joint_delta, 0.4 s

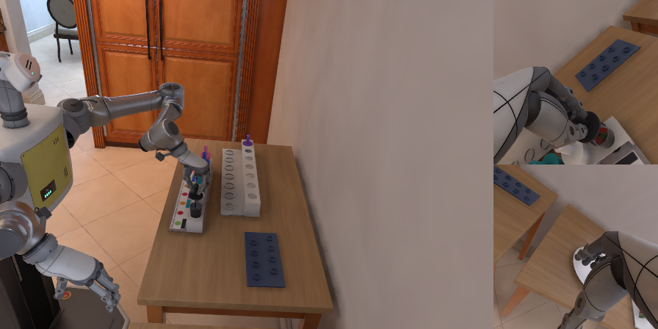R joints -15 89 38 130 -97 78 -143, 406 -388 226, 0 0 -100, 100 0 0, 104, tips 9 -10 133, 25 112 135, 7 113 135, -11 113 131. L joints 76 61 -74 139 49 -86 95, 558 126 170, 3 -1 -100, -100 3 -3, 6, tips 16 -36 134, 26 -60 136, 6 -58 136, -11 -46 60. Torso joints 706. Base. Camera 728 -884 908, 0 86 -52, 99 6 10

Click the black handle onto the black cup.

L453485475492430511508494t501486496i498510496m500504498r500501501 B500500500
